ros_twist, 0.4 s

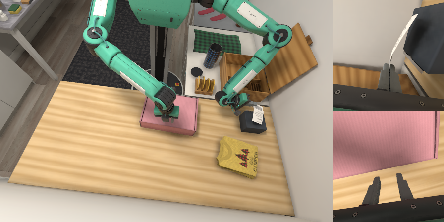R 678 136 162, 1 14 -99, 3 99 14, 34. L 492 625 133, -8 98 -19, 1 -19 -98, 0. Base. Camera 1003 113 888, -46 1 -89, -11 99 7

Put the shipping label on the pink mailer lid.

right_twist: {linear: {x: -0.011, y: -0.014, z: 0.011}, angular: {x: 0.10, y: 0.13, z: -0.25}}
right_gripper: {position: 0.034}
left_twist: {linear: {x: 0.006, y: -0.022, z: 0.023}, angular: {x: -0.03, y: -0.01, z: -0.11}}
left_gripper: {position: 0.000}
cmd_vel: {linear: {x: 0.000, y: 0.000}, angular: {z: 0.000}}
